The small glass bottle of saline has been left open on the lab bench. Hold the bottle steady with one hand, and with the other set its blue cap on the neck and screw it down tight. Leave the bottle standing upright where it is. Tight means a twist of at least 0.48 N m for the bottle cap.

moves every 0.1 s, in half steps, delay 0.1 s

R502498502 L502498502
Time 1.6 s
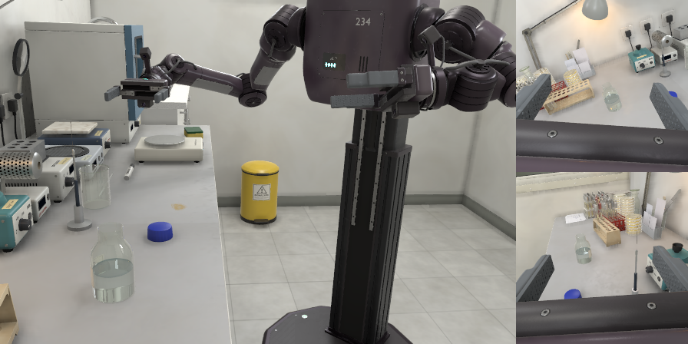C518 R426543525492507401400501508110e497550631 L533525436400507494497540591110e664540479

R502504502 L502504502
R502516500e498516500 L502516500e500516498
R502530500e498534500 L502530500e500534498
R502542500e500542500 L502542500e500542500
R502546502e500542500 L502548502e500542502
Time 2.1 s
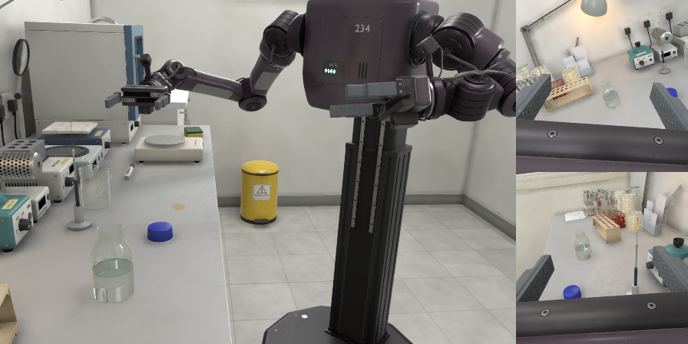C518 R426550524492507401400501508110e497556631 L533531436400507494497540591110e664546480

R502546502e500542500 L502546502e500542502
R502542502e500540500 L504542502e500540500
R502536500e498540500 L504538500e500538498
R502538500e498542500 L502538500e498540498
R502538500e498540498 L502538500e498540498
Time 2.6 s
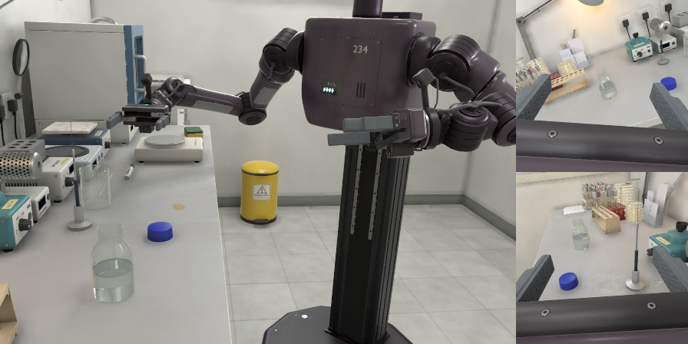C518 R426562525492507401400501508110e497567631 L533544436400507494497540591110e664558480

R502536502e498538500 L502536502e500538498
R502526502e496538500 L502526502e499536494
Re496524500 L502512502e499522494
R502500500
hold
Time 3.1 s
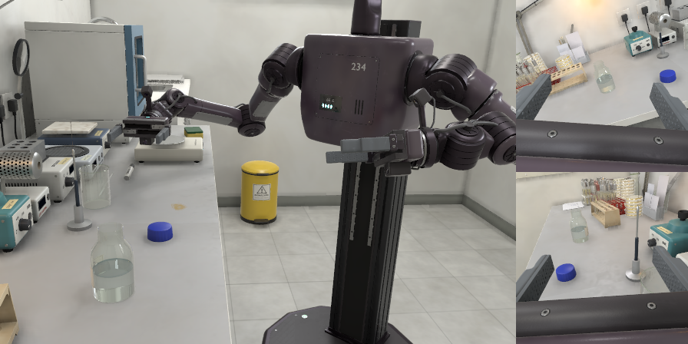C518 R426568525492507401400501508110e497575631 L533549437400507494497540591110e664565479

hold
L502500500
R502500500500500500468 L500500500500500500489
R509502489504500500500 L490504497
R519506474508502501500 L475510491502500500500
R534512449516504500500 L447522484506500499500
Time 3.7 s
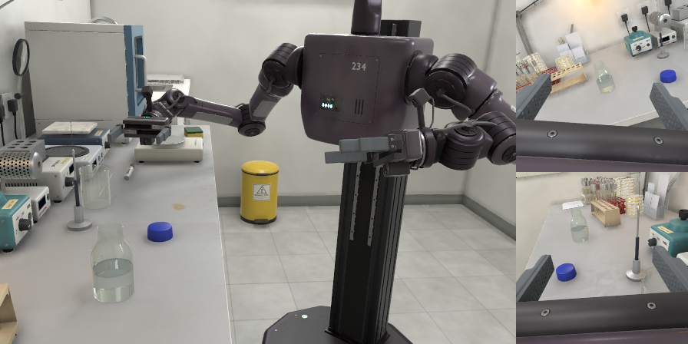C518 R427568523492509401400500508099e496575631 L531550436400507494497540592110e663564476

R546520429525504497500 L426532476510500497500e445508434
R554524415531504495500 L415538470510500497500e422532439
R558528414537506496500 L409542472510502497500e409544452
R555530420539506496500 L410542478510502497500
R555532426539506496500 L416540481510502497500
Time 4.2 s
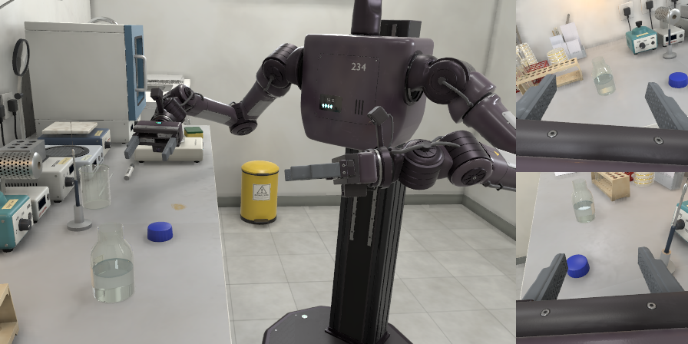C518 R440575501489536407401501513078e482570626 L508560428401510496499531595099e642572461

R545532443537506496500 L429534484510500497500
R530526465531506495500e415448448 L447526488508500497500
R523522476527506495500e432460444 L459524491506500499500
R521524478527504495500e445480432 L461522492506500499500
R519526478529504495500 L453526491508500499500
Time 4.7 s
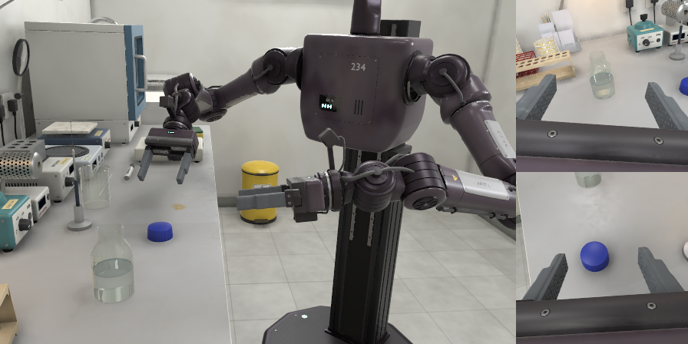C518 R449583488486563424402501519078e460559611 L491569424401513497500524597099e626577458

R518532482535506494500 L435538485510500497500
R516532486537506492500e468506390 L420552481515502496500
R509520493527504495500e477488421 L415560483517502494500
R504510502516502498500e486488458 L421562489517500494500
R503504506508500499500 L432558495517500494500
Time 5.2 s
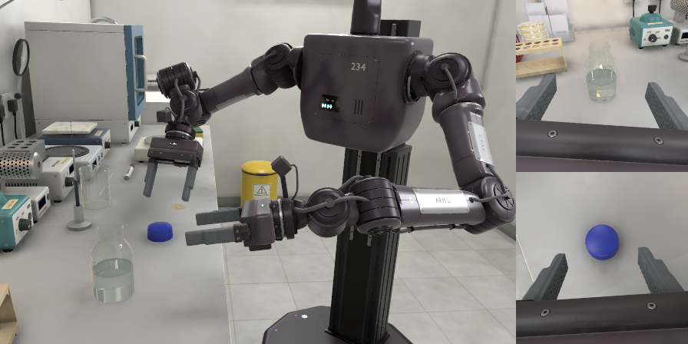C518 R452591484487583445403500524078e453559590 L470583420401517501502511599099e603578456

L448552498515500494500
L468538500511498495500
L486524500506498499500
L496508500
hold
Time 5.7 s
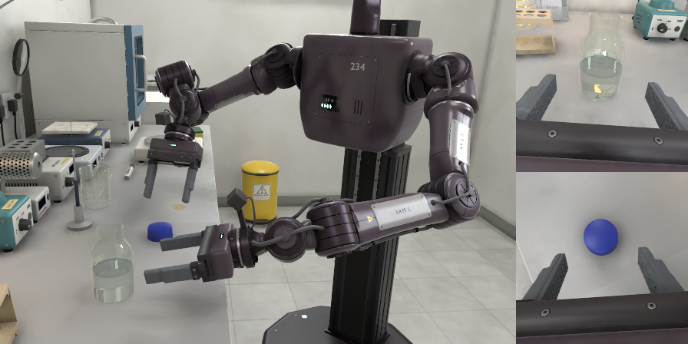C518 R452592485487584447403500523078e453559589 L459594419402520502502500600099e593576456

hold
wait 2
R504498500 L504498500
R506496501 L506498501
hold
hold
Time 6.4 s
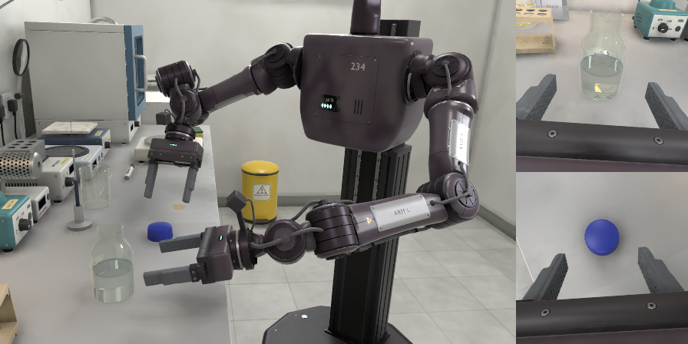C518 R453591484487584447403500523078e453559589 L460594419402520502502500600099e593577456

L502496500
hold
R500502498 L498498502
R499512492e496494498 L484504502
R498526484e494488497 L464506502
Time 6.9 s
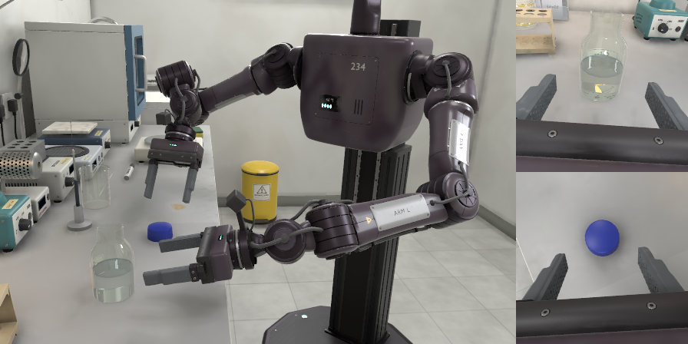C518 R453593483487584447403500523078e453559589 L458594419402520502502500600099e591576456

R495542475e495490493 L441510502
R493550469e500504486 L432512500
R493546471 L437512503
R497538475 L449508502
R500526484 L468506502
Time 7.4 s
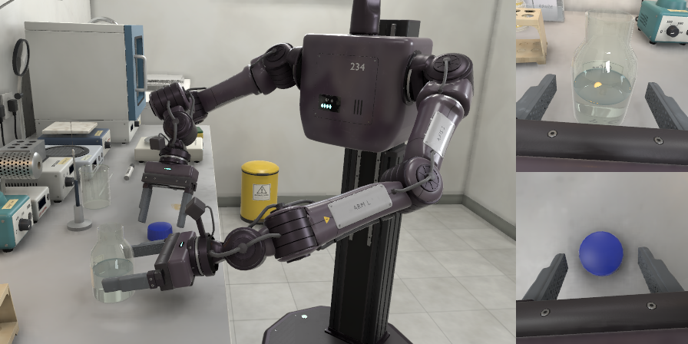C518 R450605476487584447403500523078e453560586 L441598419402520502502500600099e572567458

R501514492 L484502502
L496498502
hold
hold
R502498500
hold
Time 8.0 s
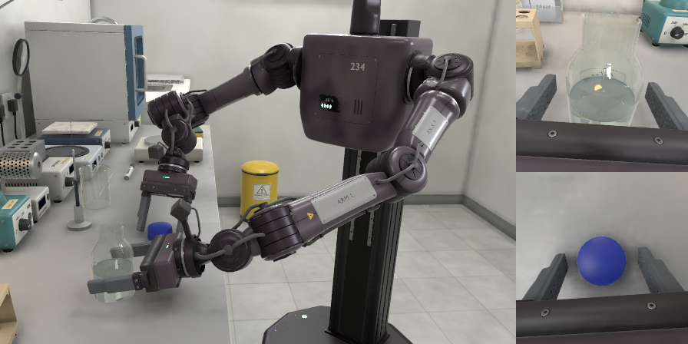C518 R450607475487584447403500523078e453561585 L438598419402520502502500600099e568565459

hold
L506496503
hold
L506498503
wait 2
R504498500500500500460 L504496502500500500460
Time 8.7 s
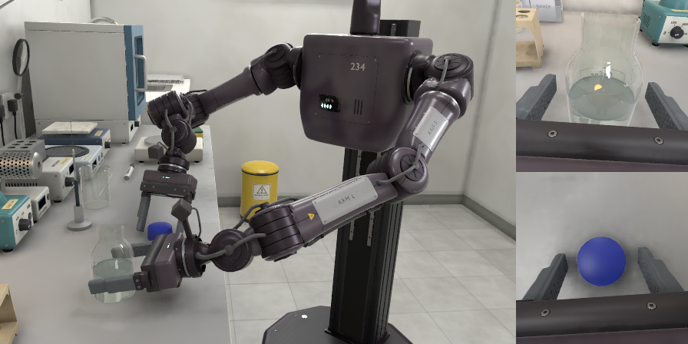C518 R450607475487584447403500523078e453561585 L438598419402521502502500600099e569565459

R504498500500500500460 L504496502500500500460
R502498500500500500460 L504498500500500500460
L504498500
R502498500500500500460 L504496502500500500460
R502498500500500500460 L504496504500500500460
R504498500500500500490 L506498503500500500490
R504498500500500502490 L506498503500500500490
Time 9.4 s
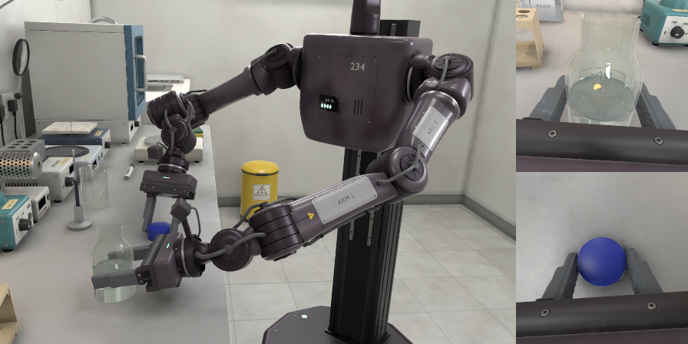C518 R450607474488584447403500523051e453561585 L438598419402521502502500600068e569565459

R502492500500500502490 L504498502500500500490
R502478502
R502456500
R501424494e481464474
R502402486500502500500e472438461
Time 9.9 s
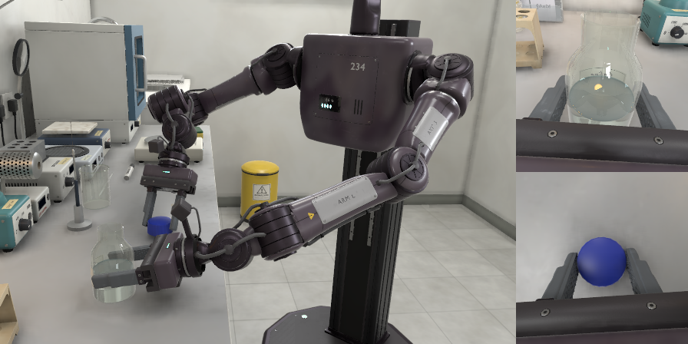C518 R450600474487584447403500523051e451556582 L438598419402521502502500600068e569565459

R501394474e469416452
R501400458500504498500e477410437
R498416431500506498500e489414418
R498438409500506500500e500418411
R496464395500504502500e512424407 L504498500
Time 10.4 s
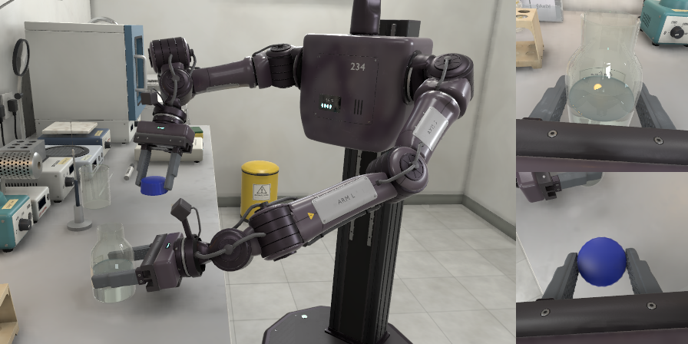C518 R450575461486584448404501527051e446533564 L438598419402521502502500600068e569565459

R494484393500504502500e523450404
R495496401
R499502417
R500502444
R501502470
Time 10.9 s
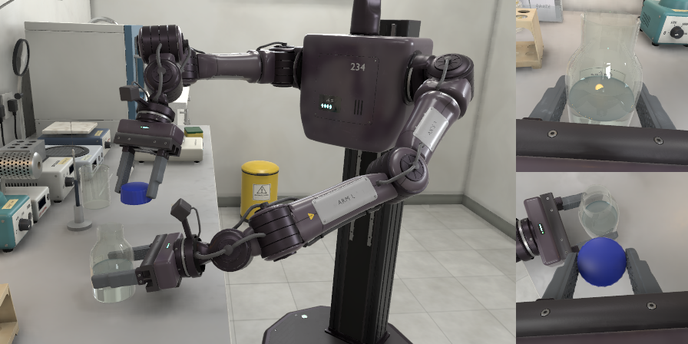C518 R448573435484584449404500529051e454525543 L438598419402521502502500600068e569565459

R501500488
hold
hold
hold
hold
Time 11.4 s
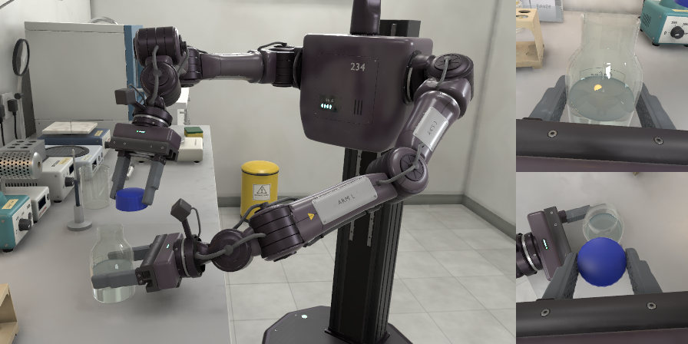C518 R448573433484584448404500529051e454525542 L438598419402521502502500600068e569565459

R496498483
R490498465
R486498448
R482502442
R485506454
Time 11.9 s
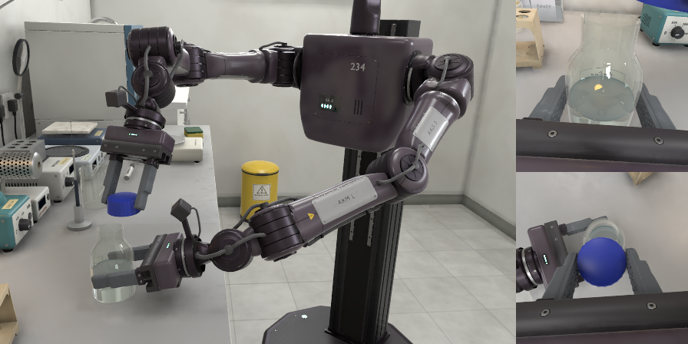C518 R444573423485584448404500529051e462523531 L438598419402521502502500600068e569565459

R491508475
R497504492
hold
hold
hold
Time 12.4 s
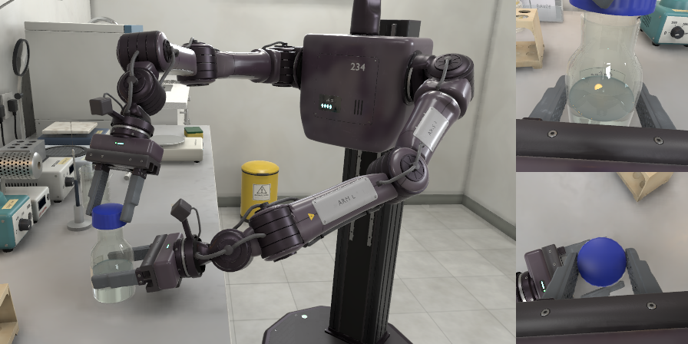C518 R442574418484584448404500529051e465522527 L438598419402521502502500600068e569565459

hold
hold
R504500504
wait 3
R502500502
R502504502
R502508502
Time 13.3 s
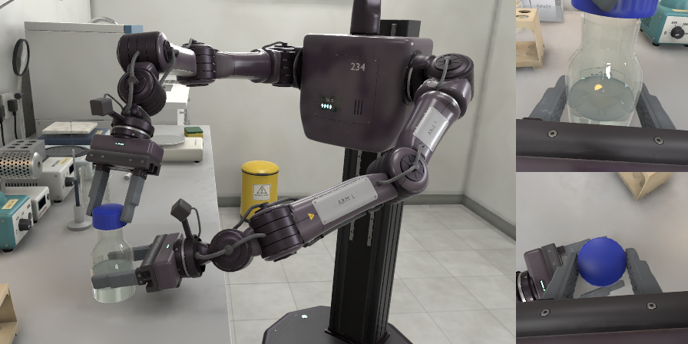C518 R442575418484584448404500529051e465523528 L438598419402521502502500600068e569565459

R502508502
R502510502
R504510502
R504506504
hold
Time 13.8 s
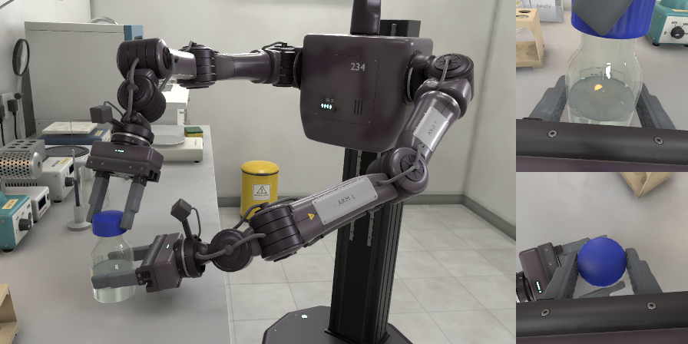C518 R442578418484584448404500529051e465524528 L438598419402521502502500600068e569565459

hold
hold
R502508502
R502516502
R504514502
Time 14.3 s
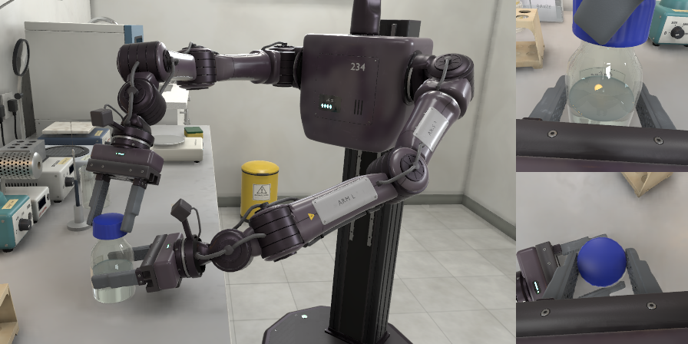C518 R442580418484584448404500529051e465525528 L438598419402521502502500600069e569565459

R502508502500502500500
R502504504500516500500
R502504504500532500500
R500504504500550500500
R500504504500566500500
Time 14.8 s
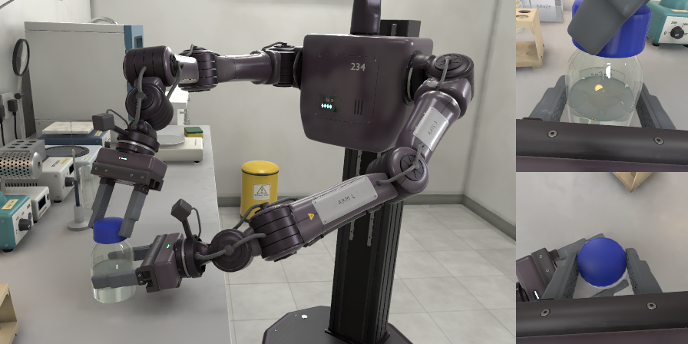C518 R442581418473584453414500550051e467525525 L438598419402521502502500600068e569565459

R500504504500570500500
R500502504500568500500
R500502504498558502500e605490439
R500500502498544502500e598492452
R500502504498538502500e570496469
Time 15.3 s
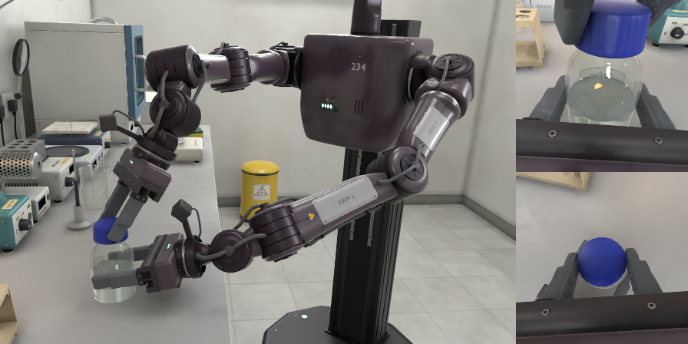C518 R442581418452584475454500589051e491522510 L438598418402520502502500600068e568565459

R501502508498536502500e532502485
R499504510498532500500e504514496
R499504510500526500500e498520500
R501504510500516500500e500516500
hold
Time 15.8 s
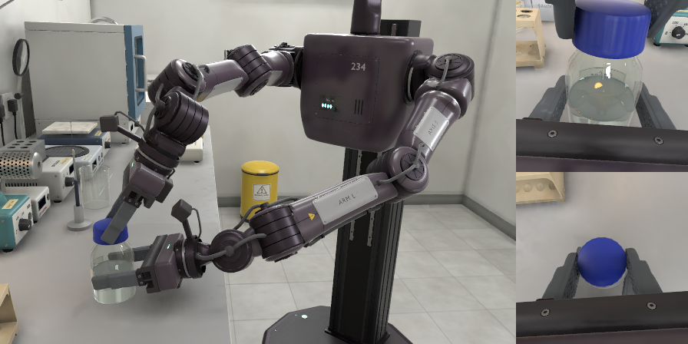C518 R442581418447584488478500598051e495523508 L438598419402521502502500600068e568565459

hold
hold
R501504508500500500520
hold
hold
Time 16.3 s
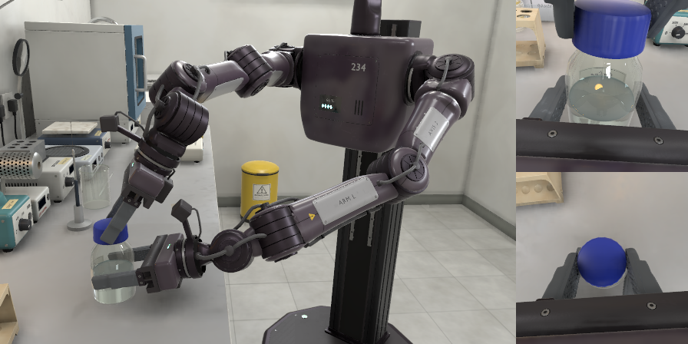C518 R442581418447584488479500598051e495524508 L438598419402521502502500600068e568565459

hold
hold
hold
R501494506500492500500e488508503
R502492504500478500500e465520510
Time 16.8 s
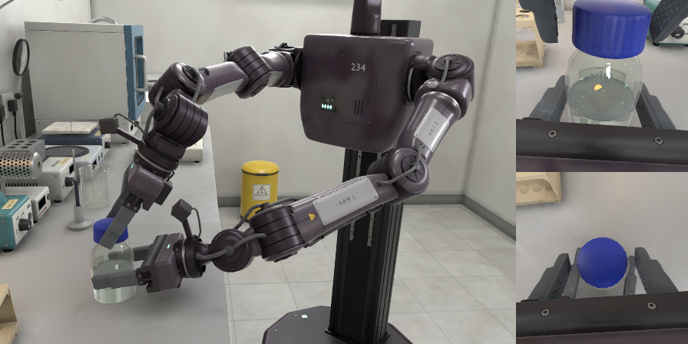C518 R442581418447584487476500597071e494524509 L438598419402521502502500600068e569565459

R502494504498462500500e439536525
R501498506498446500500
R503500508500436500500
R505500507500432498500
R506500503500432498500
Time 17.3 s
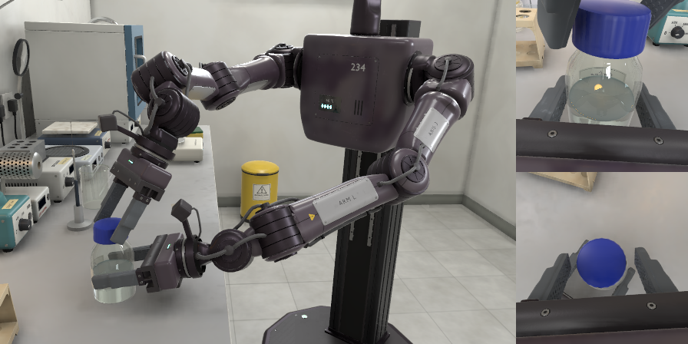C518 R442581418460584462431500573071e474535520 L438598419402521502502500600068e569565459

R504498500500432500500
R504498500500434500500
R504498500500434500500
R504496500500436500500
R504496502500438500500
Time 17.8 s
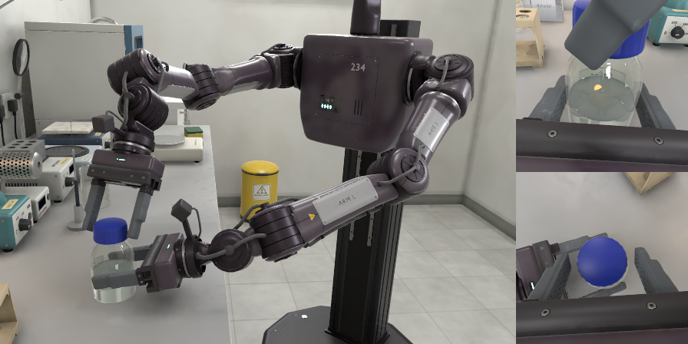C518 R442581418490584447402499517071e466534527 L438598419402521502502500600068e569565459

R508500503500446498500
R508500505500466498500
R506498505500482500500
R506496505498490502500 L504498504500500500500
R508496501496492502500e515484488 Le492492501
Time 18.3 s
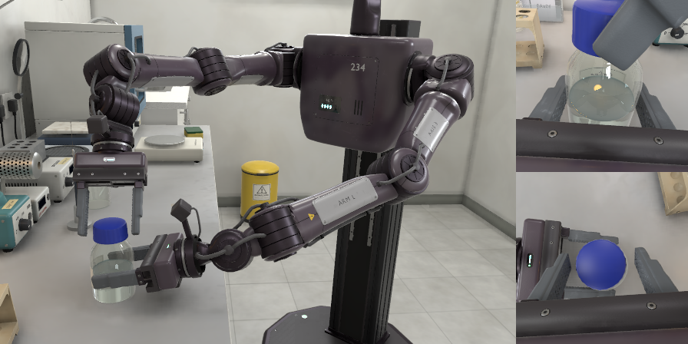C518 R443581417507584446401500486071e473525520 L438598419402521502502500600068e569565459

R503502506498490500500e522478484 Le492490501
R503496510502488500500e522480486 Le492490501
R507500513502488500500e513490491
R507500511502488498500e511494493 Le490492501
R507500511502488498500
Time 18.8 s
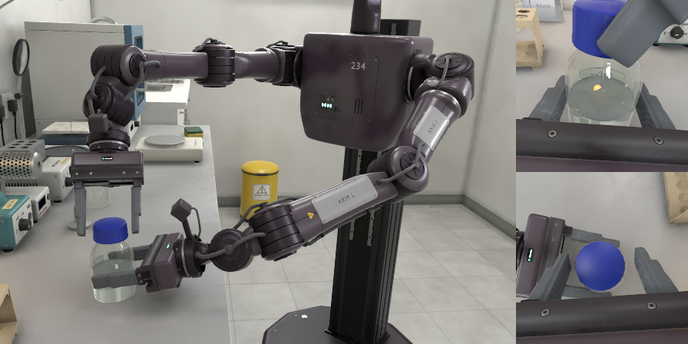C518 R443581417513583446403500476071e477521517 L438598419402521502502500600068e569565459

R507500509502488500500
R505498507500490500500
R505500509500488500500
R505500509498478500500
R507500509500474500500
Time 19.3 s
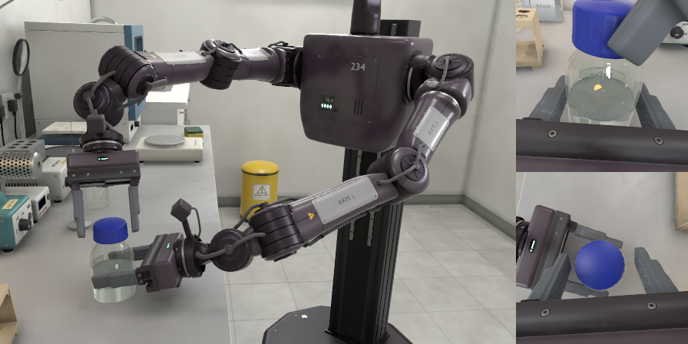C518 R443581417521584449407500462071e478521517 L438598419402521502502500600068e569565459

R507500509500484500500
R507500509500494500500
hold
hold
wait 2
R505496509
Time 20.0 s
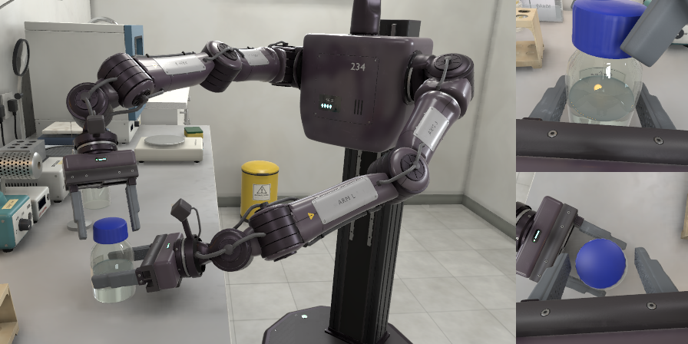C518 R443581418525584451411500455071e478522517 L438598419402521502502500600068e569565459

R507496511
hold
hold
R505500507500500500460
R505500507500500500460
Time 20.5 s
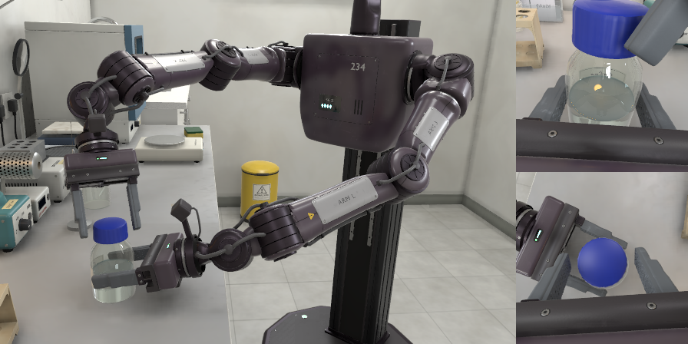C518 R443581418525584451411500455071e478521517 L438598419402521502502500600068e569565459

R505498507500500500460
hold
R505498507500500500460
R505498507500500500460
R505498507500500502490
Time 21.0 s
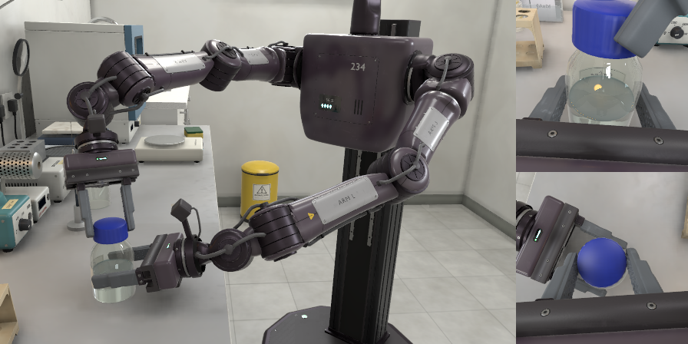C518 R443581418525584452411501455051e478521517 L438598419402521502502500600068e569565459

R503502506498510502490
R503504506498524500490e480492516 L504498502
R503506506500536500500
R503506506502544500500
R501506506502550500500
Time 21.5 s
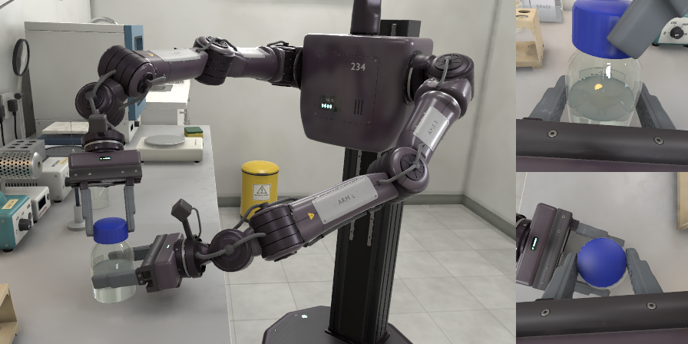C518 R443581418514584447403500475051e469519524 L438598419402520502502500600068e569565459

R501504508500558500500
R501504508500564500500
R501504506502568500500
R501504506502570498500
R501502506502570498500
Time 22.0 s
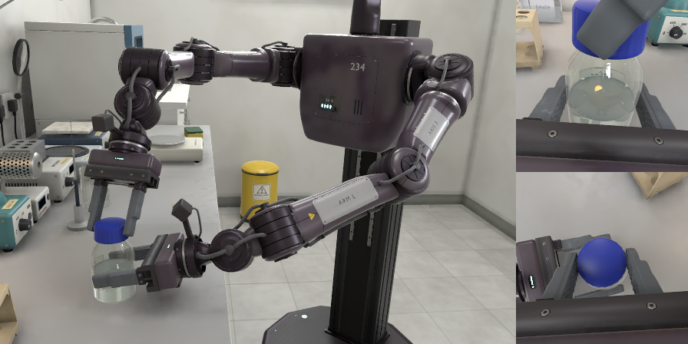C518 R443581418482583448406500533051e465522528 L438598419402520502503500600068e569565459

R501502506502570500500
R501502506500562500500
R501502506500554500500
R499500506500550500500
R502498504500538500500
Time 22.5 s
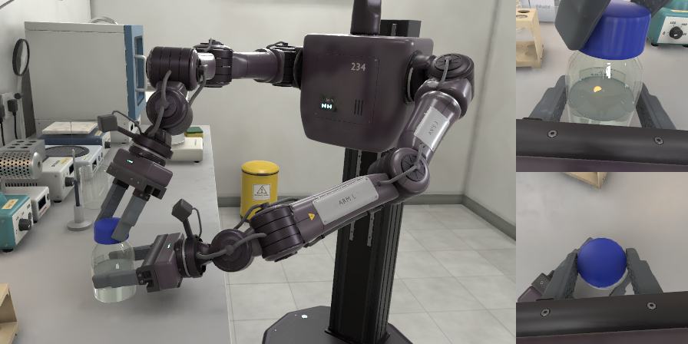C518 R442581418457584467440500580051e482521514 L438598419402520502502500600068e569565459

R502498502500524500500e595504456
R502498504498518502500e559504476
R503500510500520502500e515506494
R501500512500520500500e496508502
R501500512498520498500e496508502
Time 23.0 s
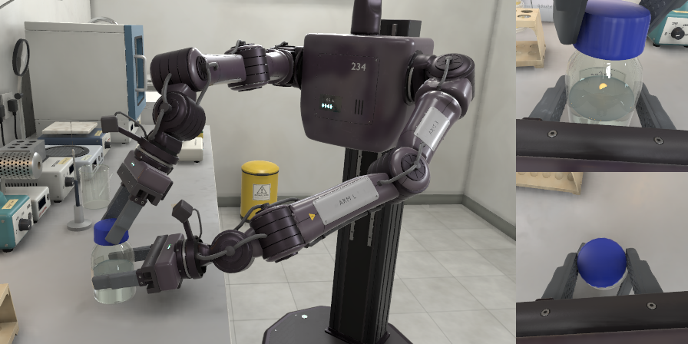C518 R442581418449583478460500592051e494522509 L439598419402520502502500600068e569565459

R501500510500518500500e502508498
R503500508500520500500e502510496
R503500510500522500500e500514500
R503502510500514498500
hold
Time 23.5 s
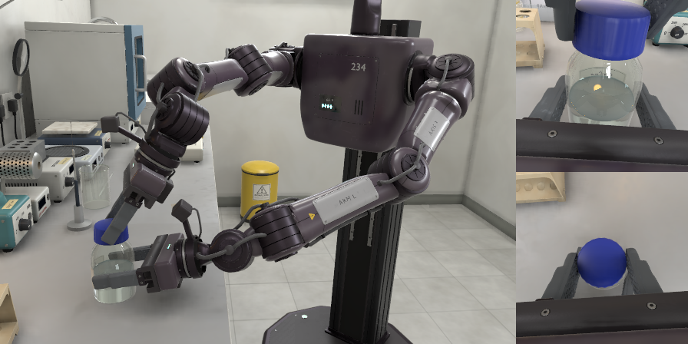C518 R442581419447584488478500598051e495523508 L439598419402521502502500600068e569565459

hold
R503500508500500500519
hold
hold
hold
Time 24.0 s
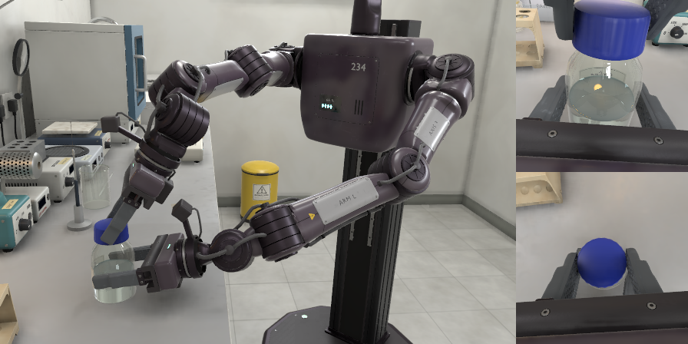C518 R442582419447584488479500598062e495524508 L439598419402521502502500600068e569565459

R501498508500500500500
hold
R501498506500498500500
R502494504500486500500e477516508
R502494504498470500500e449530523
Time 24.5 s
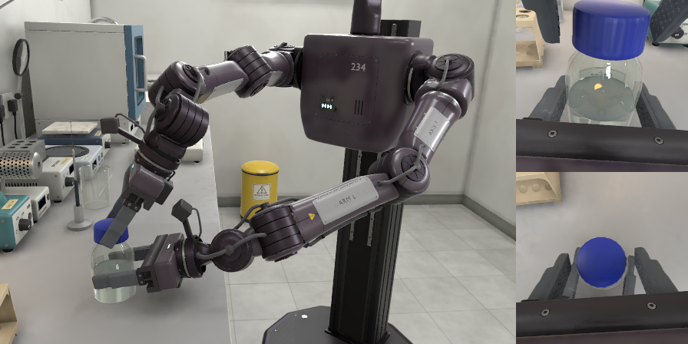C518 R442582419447584487477500597070e493525509 L438598419402520502502500600068e569565459

R501496506498452500500
R503500506500440500500
R503502506502434500500
R506500505500432498500
R506498503500432498500
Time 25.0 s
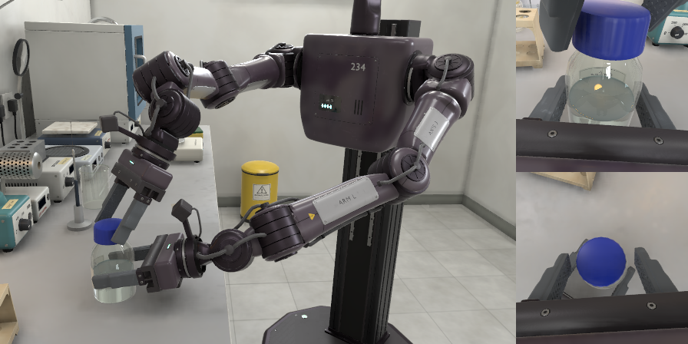C518 R442581419460584463432500573070e472534522 L438598419402520502502500600068e569565459

R504498502500432500500
R504498500500432500500
R506498501500434500500
R506498501500434500500
R506500503500436498500
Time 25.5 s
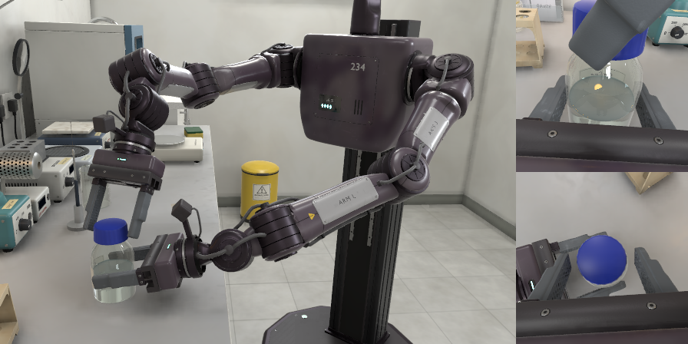C518 R443581418490584447401499517070e466533527 L438598419402520502502500600068e569565459

R506498503500454498500
R508498505500474500500
R513506506500482500500e540470466 Le490492503
R507502507500484500500e550470463
R496484502496486504500e533472475 Le490492501
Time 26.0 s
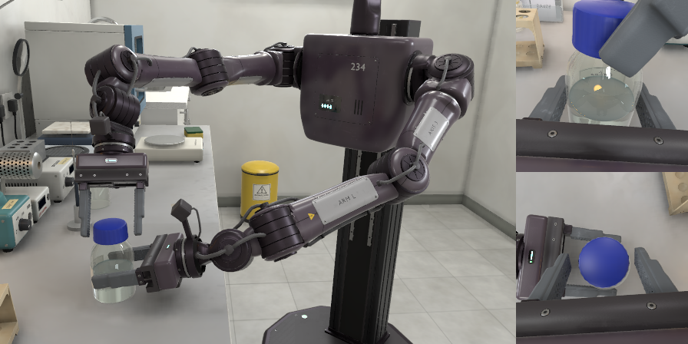C518 R444583418510584447402501482070e476523518 L438598419402520502502500600068e569565459

R500486504498486502500e513488493
R505504513502486498500e495496506
R508510515504484496500e502502500
R506506515502480498500e513508491
R507496507500472500500
